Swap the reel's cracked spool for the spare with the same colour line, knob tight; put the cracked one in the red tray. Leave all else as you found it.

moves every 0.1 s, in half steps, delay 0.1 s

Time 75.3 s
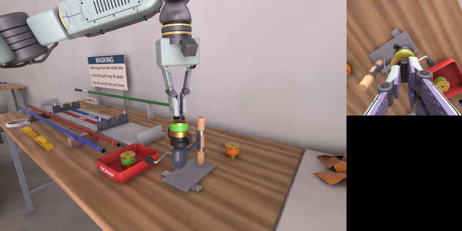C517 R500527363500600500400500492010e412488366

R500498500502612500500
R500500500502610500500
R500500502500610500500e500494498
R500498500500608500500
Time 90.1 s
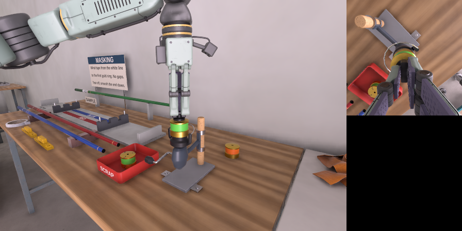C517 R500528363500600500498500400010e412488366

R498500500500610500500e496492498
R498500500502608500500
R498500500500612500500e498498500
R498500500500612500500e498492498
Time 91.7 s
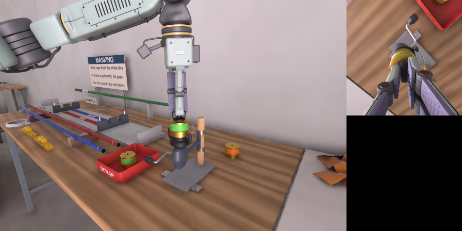C517 R500528363500600500490500599010e413490367

R500500500500494500528
R500500500500484500500
R500500500500464500500
R500500500500442500500
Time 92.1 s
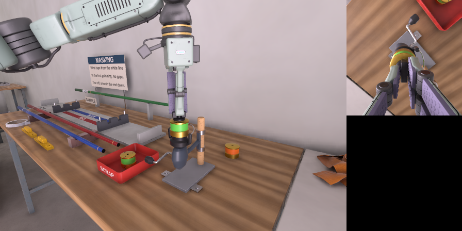C517 R500528363500600500484500599014e413490367

R500500500500418500500
R500500500500398500500
R500500500500390500500
R500500500500388500500
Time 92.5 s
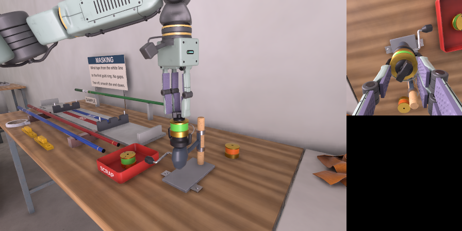C517 R500528363500600500432500573038e412486366

R500500500500388500500
R500498500500386500500e493464486
R500500500500388500500e495474490
R500500500500388498500e498498500
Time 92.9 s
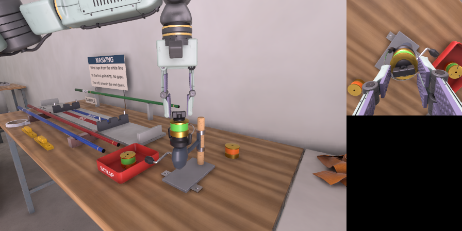C517 R500528363500600500400500496038e411480363

R500500500500388498500
R500500500498388500500e500504502
R500498500500388500500
R500500502500386500500e500506502
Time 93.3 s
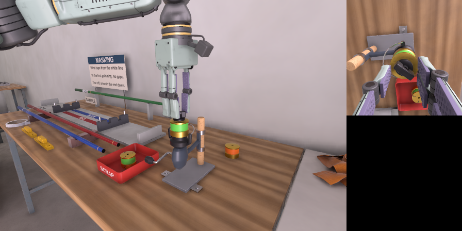C517 R500528363500600500438500422038e410479363

R498500500500388500500
R500502500500390500500e500504502
R500498500500388500500e502506502
R500500500500388500500e500496498
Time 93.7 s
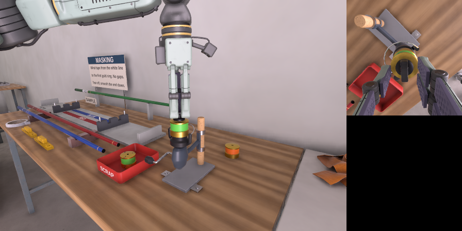C517 R500528363500600500529500404038e410479363

R500500500500386500500e500500500
R500500500500388500500
R500500500500388500500e500506502
R500498500500388500500
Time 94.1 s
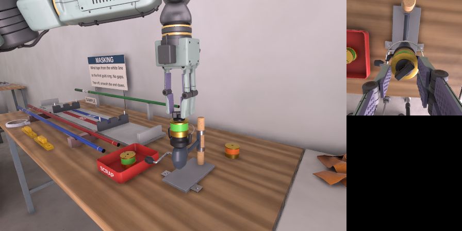C517 R500528363500600500591501459038e410479363

R500500500500386498500e500506502
R500500500500386500500e498502502
R500502500498390500500e500500500
R500500500500386500500e500502500
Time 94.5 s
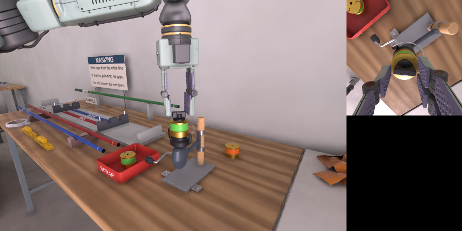C517 R500528363500600500590500543038e410479363

R500500500500388500500
R500500500500394500500
R500498500500438500500
R500500500500478500500
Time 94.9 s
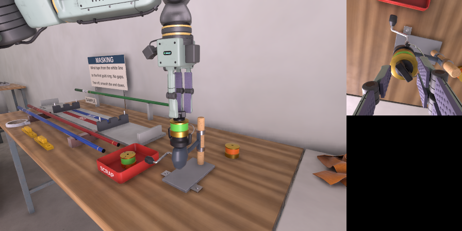C517 R500528363500600500534500594038e410475362

hold
R500500500
R500500500500500500470
R500500500500502500500
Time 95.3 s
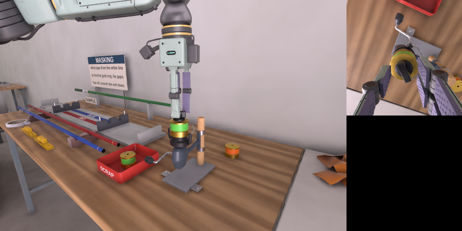C517 R500528363500600500530500595038e410475361

R500500500500508500500
R500500500500514500500
R500500500500522500500
R500500498500544500500
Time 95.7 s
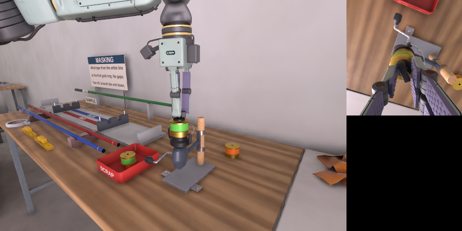C517 R500528363500600500535500594016e410476362

R500498500500568500500
R500498500500590500500e503532514
R500498500500608500500
R500498500500616500500
